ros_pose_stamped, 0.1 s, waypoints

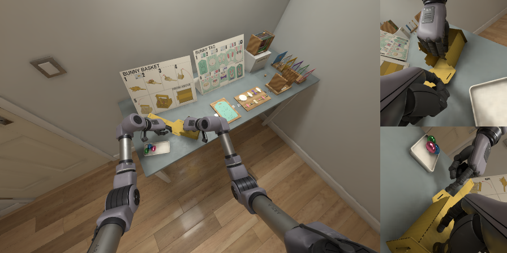R 589 -124 22, 31 -16 -94, 44 90 -1, 8, tips 15 30 124, 22 62 126, 5 44 74, -11 40 66, -27 38 60. L 601 56 27, 0 4 -100, -28 96 4, 0, tips 33 -78 95, 26 -105 123, 5 -40 64, -11 -37 59, -27 -36 55. Base. Camera 224 -18 729, 47 -13 -87, -27 -96 0
right_pose: {position: {x: 0.5886, y: -0.1238, z: 0.0215}, orientation: {x: 0.222, y: 0.958, z: -0.043, w: 0.174}}
right_gripper: {position: 0.0077}
right_thumb: {thumb_x: 0.0153, thumb_y: 0.0303, thumb_z: 0.1242}
right_index: {index_x: 0.0218, index_y: 0.0622, index_z: 0.1258}
right_middle: {middle_x: 0.0050, middle_y: 0.0438, middle_z: 0.0742}
right_ring: {ring_x: -0.0113, ring_y: 0.0399, ring_z: 0.0660}
right_little: {little_x: -0.0271, little_y: 0.0378, little_z: 0.0596}
left_pose: {position: {x: 0.6014, y: 0.0562, z: 0.0268}, orientation: {x: -0.143, y: 0.989, z: 0.018, w: 0.001}}
left_gripper: {position: 0.0000}
left_thumb: {thumb_x: 0.0329, thumb_y: -0.0780, thumb_z: 0.0947}
left_index: {index_x: 0.0259, index_y: -0.1047, index_z: 0.1230}
left_middle: {middle_x: 0.0050, middle_y: -0.0404, middle_z: 0.0641}
left_ring: {ring_x: -0.0112, ring_y: -0.0373, ring_z: 0.0586}
left_little: {little_x: -0.0268, little_y: -0.0360, little_z: 0.0546}
base: {forward: 0.0000, left: 0.0000, turn_left: 0.000}

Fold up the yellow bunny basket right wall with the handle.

right_pose: {position: {x: 0.5872, y: -0.1230, z: 0.0118}, orientation: {x: 0.217, y: 0.961, z: -0.036, w: 0.170}}
right_thumb: {thumb_x: 0.0153, thumb_y: 0.0300, thumb_z: 0.1242}
right_index: {index_x: 0.0224, index_y: 0.0623, index_z: 0.1259}
right_middle: {middle_x: 0.0050, middle_y: 0.0436, middle_z: 0.0735}
right_ring: {ring_x: -0.0113, ring_y: 0.0401, ring_z: 0.0654}
right_little: {little_x: -0.0270, little_y: 0.0378, little_z: 0.0589}
left_pose: {position: {x: 0.5946, y: 0.0472, z: 0.0348}, orientation: {x: -0.139, y: 0.990, z: -0.037, w: 0.005}}
left_index: {index_x: 0.0269, index_y: -0.1130, index_z: 0.1198}
left_ring: {ring_x: -0.0116, ring_y: -0.0373, ring_z: 0.0585}
left_little: {little_x: -0.0265, little_y: -0.0357, little_z: 0.0552}
base: {forward: -0.0001, left: 0.0000, turn_left: 0.000}
